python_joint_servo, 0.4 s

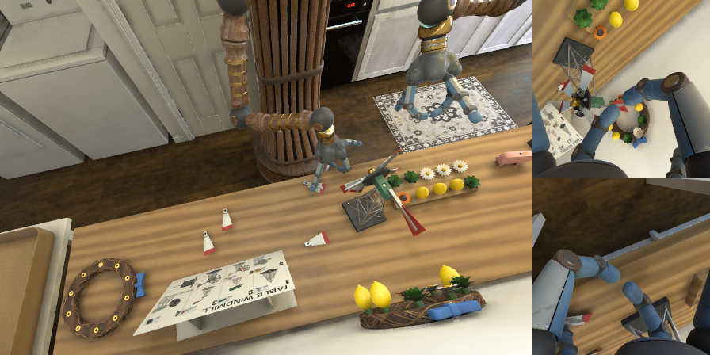R joints 36 23 -74 117 24 -99 21, 577 39 814, 25 27 -93, 83 44 35, 13, tips 0 -16 163, 146 0 158, 0 16 163, -145 -2 158. L joints 62 84 -77 138 57 -90 -17, 648 238 1151, 64 -1 -77, -2 100 -3, 13, tips 0 16 163, 146 0 157, 0 -16 163, -146 0 158. Torso joints 333. Base. Camera 1043 -287 1754, -47 2 -88, 20 97 -9
right.servo_j([0.631, 0.398, -1.299, 2.033, 0.423, -1.722, 0.363])
right.gripper.move(0.013)
right.move_thumb(0.000, -0.016, 0.163)
right.move_index(0.146, 0.000, 0.158)
right.move_middle(0.000, 0.016, 0.163)
right.move_ring(-0.145, -0.002, 0.158)
left.servo_j([1.089, 1.464, -1.348, 2.409, 0.993, -1.579, -0.299])
left.gripper.move(0.013)
left.move_thumb(0.000, 0.016, 0.163)
left.move_index(0.146, 0.000, 0.157)
left.move_middle(0.000, -0.016, 0.163)
left.move_ring(-0.146, 0.000, 0.158)
torso.move(0.333)
base.move(0.000, 0.000, 0.000)

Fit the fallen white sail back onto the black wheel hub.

right.servo_j([0.659, 0.386, -1.283, 2.096, 0.449, -1.784, 0.362])
right.move_index(0.145, 0.000, 0.158)
right.move_middle(0.000, 0.017, 0.163)
right.move_ring(-0.151, -0.002, 0.150)
left.gripper.move(0.012)
left.move_thumb(0.000, 0.015, 0.163)
left.move_ring(-0.145, 0.000, 0.158)
